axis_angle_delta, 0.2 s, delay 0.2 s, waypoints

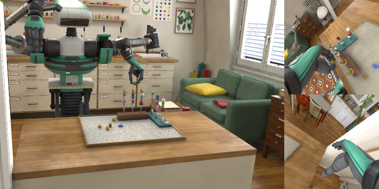R 575 -176 424, 0 0 -100, 100 0 0, 96, tips 15 -12 123, 21 106 124, 4 106 125, -13 107 122, -28 104 102. L 389 311 221, -2 -18 -98, -9 -98 18, 9, tips 15 -35 124, 24 -59 125, 6 -59 125, -10 -43 56, -22 -42 51. Base. Camera 1923 -144 563, -92 30 -25, 30 95 5

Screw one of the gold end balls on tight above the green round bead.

right position: 0.0 0.0 0.0; rotation: 0.25 -0.89 0.39 0.2
left position: 0.2 9.4 -0.9; rotation: 0.03 -0.01 1.00 24.3; gripper: 0.0; thumb: 0.1 -1.1 -0.3; index: -0.1 0.5 -0.1; middle: 0.0 0.6 -0.2; ring: 0.0 0.0 0.0; little: 0.1 0.2 0.1
base: 0.0 0.0 0.0
